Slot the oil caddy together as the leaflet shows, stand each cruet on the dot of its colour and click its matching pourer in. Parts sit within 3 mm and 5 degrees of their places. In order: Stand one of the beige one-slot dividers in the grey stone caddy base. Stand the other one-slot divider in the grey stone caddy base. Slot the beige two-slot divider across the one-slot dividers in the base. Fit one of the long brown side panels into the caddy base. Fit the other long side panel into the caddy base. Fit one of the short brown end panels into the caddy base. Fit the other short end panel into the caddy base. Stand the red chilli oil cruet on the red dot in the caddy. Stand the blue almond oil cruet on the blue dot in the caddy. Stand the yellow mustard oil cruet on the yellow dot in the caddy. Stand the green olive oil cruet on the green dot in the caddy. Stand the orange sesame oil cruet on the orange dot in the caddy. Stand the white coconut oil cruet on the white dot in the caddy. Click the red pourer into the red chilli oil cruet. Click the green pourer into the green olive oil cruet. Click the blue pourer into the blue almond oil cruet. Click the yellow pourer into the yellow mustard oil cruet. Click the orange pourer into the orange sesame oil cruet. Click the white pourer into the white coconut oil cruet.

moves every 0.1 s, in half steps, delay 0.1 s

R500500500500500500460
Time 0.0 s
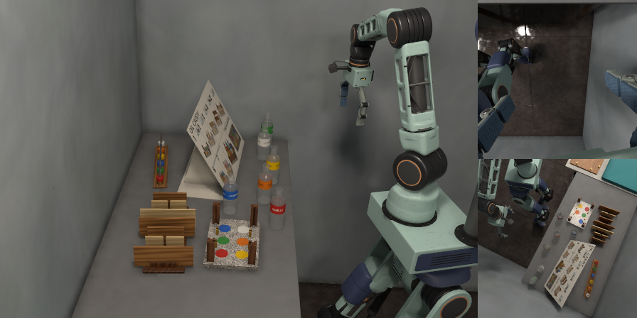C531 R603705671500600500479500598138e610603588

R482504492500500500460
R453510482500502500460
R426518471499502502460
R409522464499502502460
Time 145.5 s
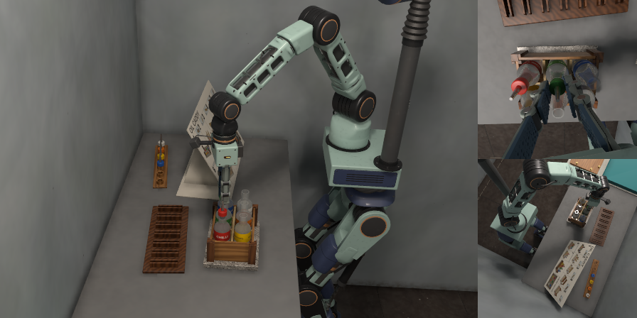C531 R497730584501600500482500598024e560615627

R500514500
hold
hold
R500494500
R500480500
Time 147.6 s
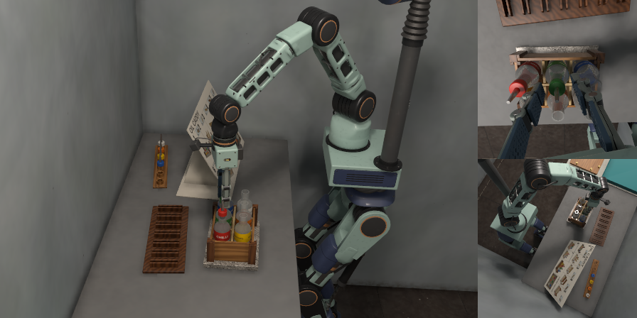C531 R497731584501600500482500598047e559616626

R498466499
R498450499
R497442501500502500500
R479448515500510500500
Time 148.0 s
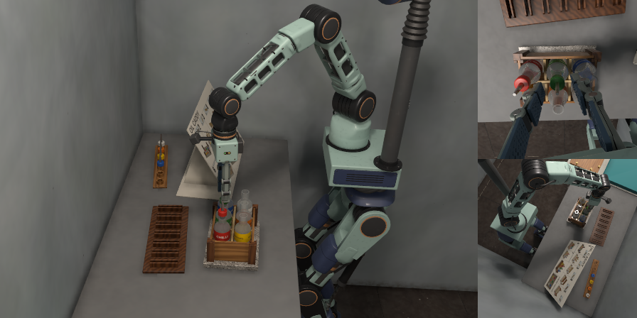C531 R496724584501600500482500598047e561614628

R455458529500520500500
R438480550501526498500
R431500566500526500500
R429514574500524500500
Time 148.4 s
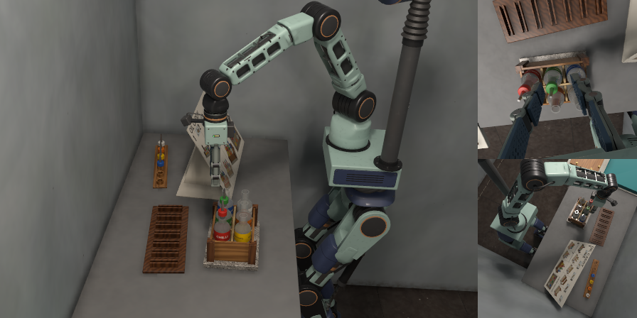C531 R488715590501600500495500600047e559614630

R430520577502524501500
R431522575502522501500
R433522576499522502500e461524510
R435522577499522502500
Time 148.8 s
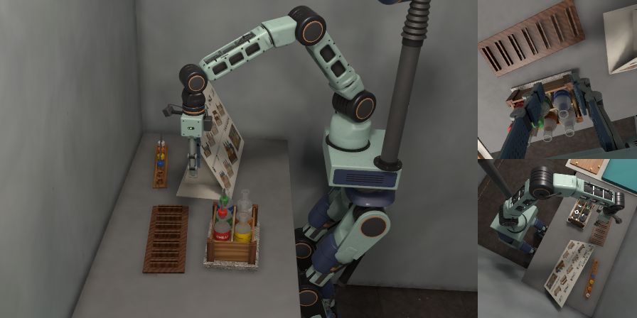C531 R473719607501600500513500599047e550619633

R437522577502522501500
R438522580502522501500
R441524582499522502500
R448524587499524502500
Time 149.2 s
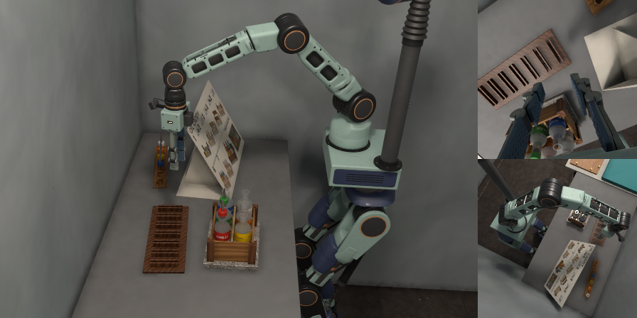C531 R459724624501600500530499595047e540626637

R455524590501524503500
R464526591501522503500
R471528594499522502500
R474528598500524500500
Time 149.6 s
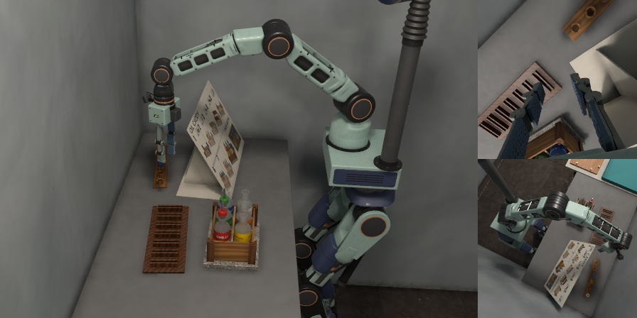C531 R449729644500600500546500589047e532632644

R476528598502524501500
R477530595502522501500
R479532595499522502500
R479534595499524502500
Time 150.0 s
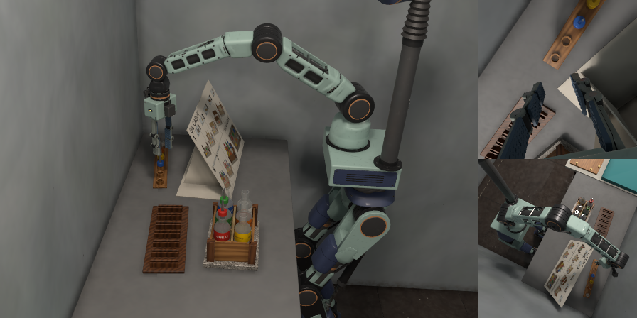C531 R444736666501600500561499579047e526639653

R480536594502524501500
R481544581502522501500
R485548565502520501500
R492544540501514503500
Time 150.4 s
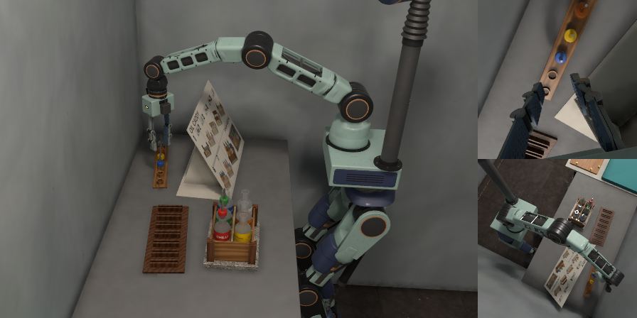C531 R439744686501600500575499567047e520649663

R495534517499508502500
R498518504
hold
hold
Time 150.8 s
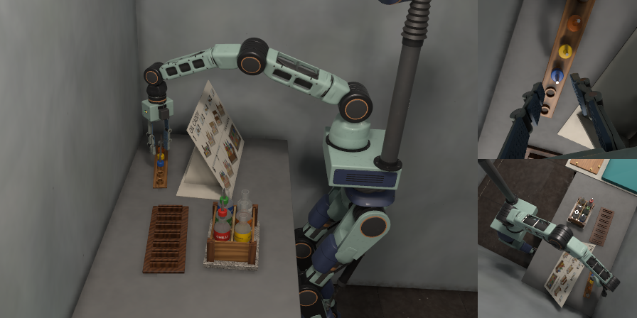C531 R438752691501600500579500561047e518654667

hold
R498520499
R498542499
R500554500
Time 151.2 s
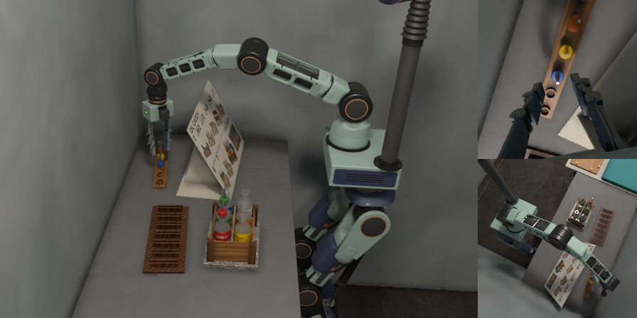C531 R438753691500600500579500561047e518655666

R500552500
R500542500
R500530500
R500514500
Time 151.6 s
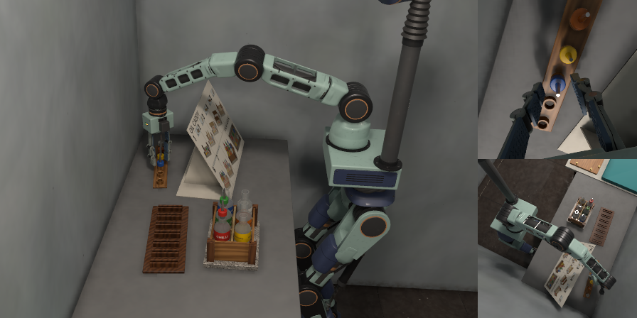C531 R438764691500600500579500561047e515661667

hold
hold
R500500500502500501460
R500500500502500501460
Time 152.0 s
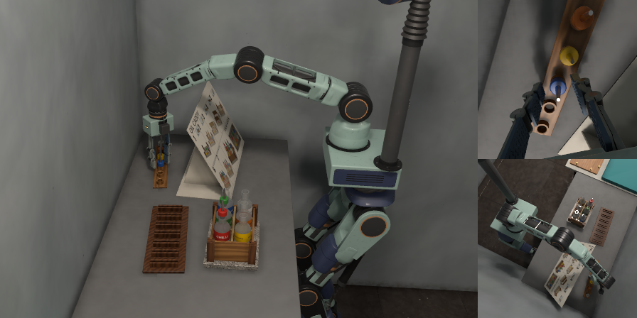C531 R438766691500600500579500561047e515661667

R500500500500500500460
R502500501500500500463
hold
R500500500
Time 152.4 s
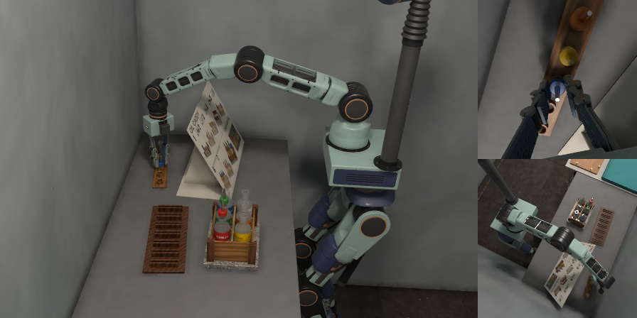C531 R438766691500600501579500561025e515661667

hold
hold
R500480500
R500456496500498500500
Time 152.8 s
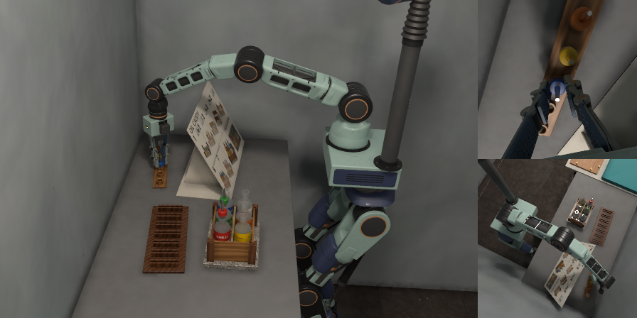C531 R438766691500600501579500561024e515661666

R500432474500488500500
R502424449501480498500
R503422425501476498500
R507428416499474497500
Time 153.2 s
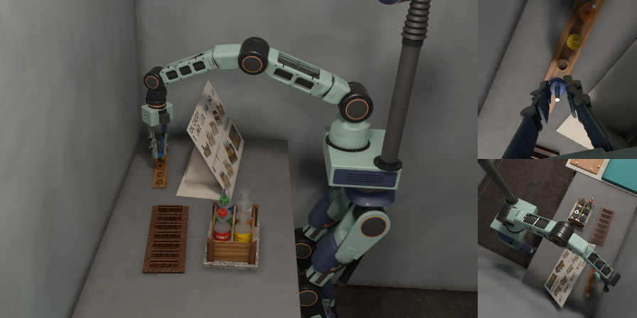C531 R438751683500600501572500569024e518653663

R512436411498474499500
R519444410500474500500
R525450404500476500500e533456449
R532454403499476497500e534458451
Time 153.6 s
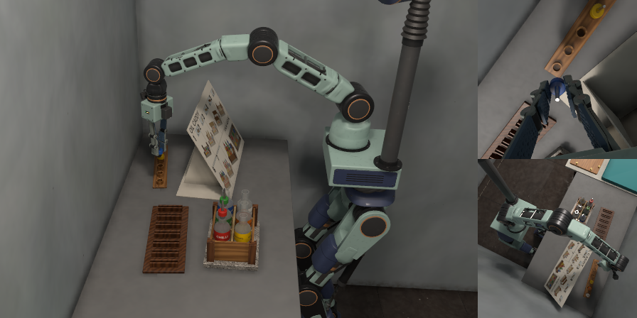C531 R441737663499600501557500582024e524641654

R539460403499474497500e536458457
R542464405500474500500e541458461
R549468406500474500500
R555468411501476498500
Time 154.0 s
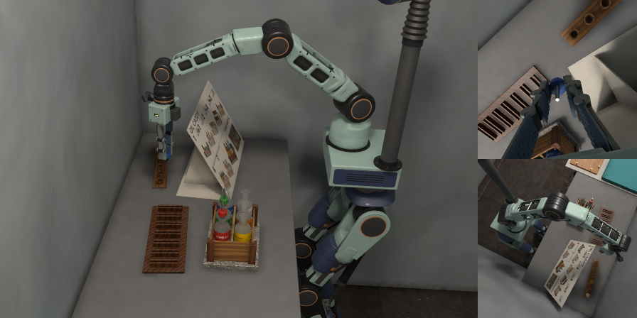C531 R450729642499600501540500592024e533632644

R566472417501476498500
R579478423499474497500
R584480431499474497500
R587480433498476499500
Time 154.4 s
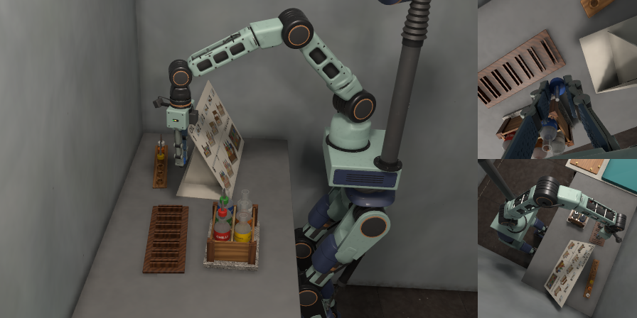C531 R465723624499600501521499598024e545622638

R588482435501476498500
R588484435501476498500
R586490435501474498500
R585498438501474498500
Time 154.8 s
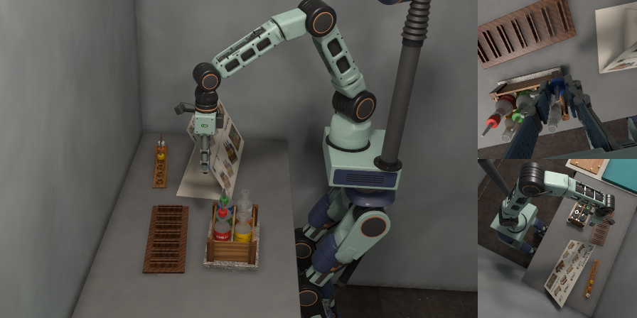C531 R485719609499600501503499600024e559612636

R571510450499476497500
R550522465499480497500
R526522480
R507516494500496500500
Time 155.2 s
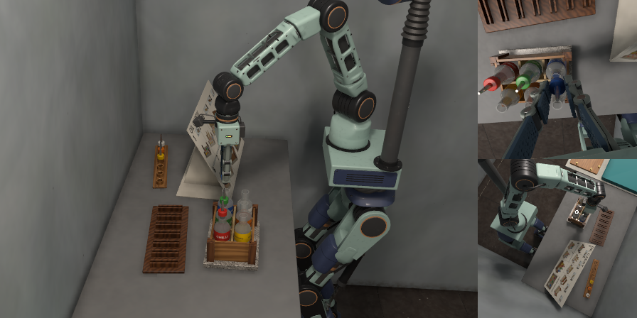C531 R498722599500600501486499599024e566609636

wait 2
R500500500
hold
R500502500
R498512499
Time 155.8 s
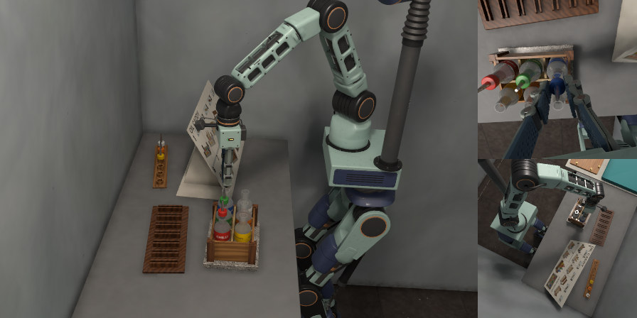C531 R498723599499600501485499599024e566609635

R498524499
R500528500
R499528502
R499526502
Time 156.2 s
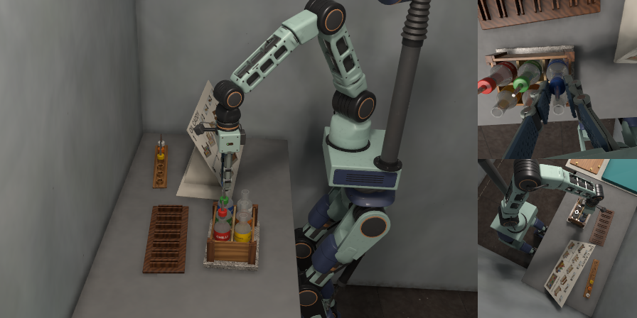C531 R498728599500600501485499599024e564610634

R500522500
R501514498
hold
hold
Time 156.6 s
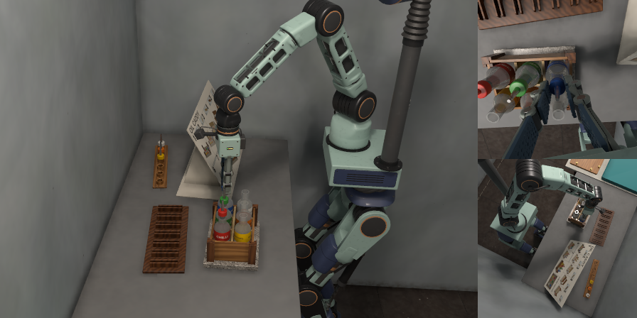C531 R498731599499600500485500599024e563611633

R500496500
R500480500
R500478500
hold
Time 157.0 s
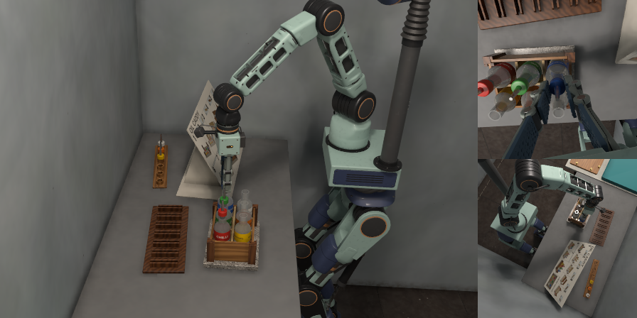C531 R498728599499600500485499599024e564611634

hold
hold
R498508499
R498516499
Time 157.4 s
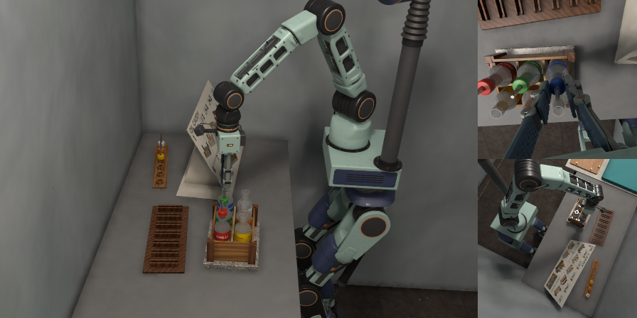C531 R498728599499600501485499599024e564610634

R498516499
R498510499
hold
hold
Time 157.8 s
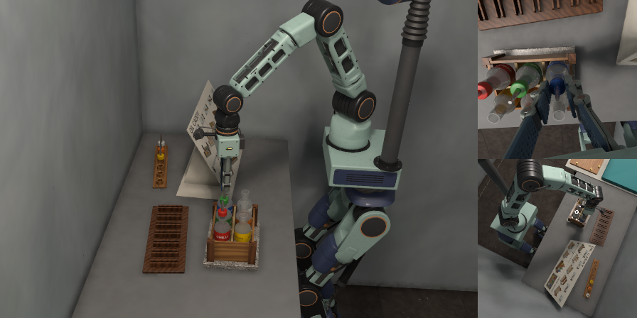C531 R498731599500600501485499599024e562611633

R500502500500500500522
hold
hold
hold
hold
